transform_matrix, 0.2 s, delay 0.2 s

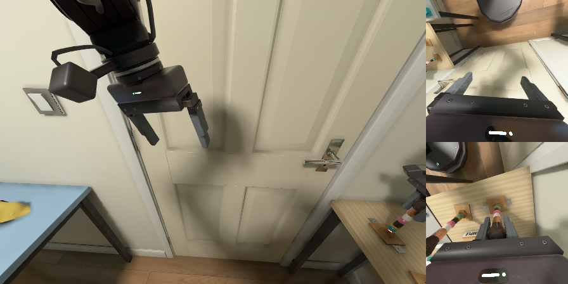R 310 -654 138, 0 0 -100, 93 -37 0, 30. L 388 24 406, 13 -25 -96, 44 88 -17, 110. Base. Camera 143 -15 549, 84 -11 -53, -13 -99 0
right matrix: 0.366 0.931 0.000 0.310 0.931 -0.366 0.000 -0.654 0.000 0.000 -1.000 0.138; gripper: 0.030
left matrix: -0.887 0.445 0.126 0.388 0.405 0.879 -0.254 0.024 -0.224 -0.174 -0.959 0.406; gripper: 0.110
base: 0.000 0.000 0.000

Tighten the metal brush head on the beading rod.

right matrix: 0.875 0.484 -0.001 0.310 0.484 -0.875 0.001 -0.654 -0.001 -0.001 -1.000 0.138; gripper: 0.024
left matrix: -0.887 0.445 0.127 0.387 0.405 0.879 -0.253 0.024 -0.224 -0.173 -0.959 0.406
